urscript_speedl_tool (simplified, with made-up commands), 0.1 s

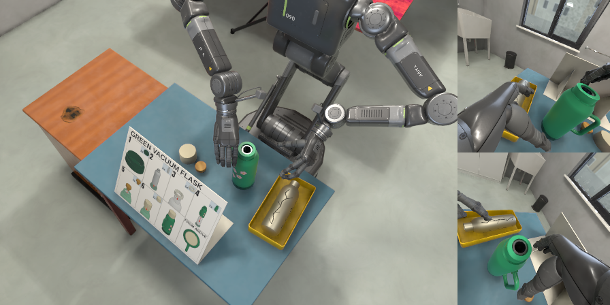R 29 986 604, 1 100 4, 3 4 -100, 94, tips 15 -8 124, 21 101 126, 4 102 125, -13 102 122, -28 101 104. L 200 1041 598, -82 57 -2, -2 0 100, 96, tips 15 13 123, 23 -104 125, 6 -106 125, -10 -40 66, -22 -40 59. Base. Camera 1926, 2 86 51, 100 -2 0

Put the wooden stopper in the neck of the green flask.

right: speedl(in_tool([-0.163, 0.004, 0.124, 0.02, 0.01, 0.72]), a=5)
right: rq_move(5)
right: set_thumb([0.000, 0.000, 0.000])
right: set_index([0.000, 0.000, 0.000])
right: set_middle([0.000, 0.000, 0.000])
right: set_ring([0.000, 0.000, 0.000])
right: set_little([0.000, 0.000, 0.000])
left: speedl(in_tool([0.000, 0.000, 0.000, 0.00, 0.00, 0.00]), a=5)
left: rq_move(0)
left: set_thumb([0.000, 0.000, 0.000])
left: set_index([0.000, 0.000, 0.000])
left: set_middle([0.000, 0.000, 0.000])
left: set_ring([0.000, 0.000, 0.000])
left: set_little([0.000, 0.000, 0.000])
set_base([0.000, 0.000, 0.00])
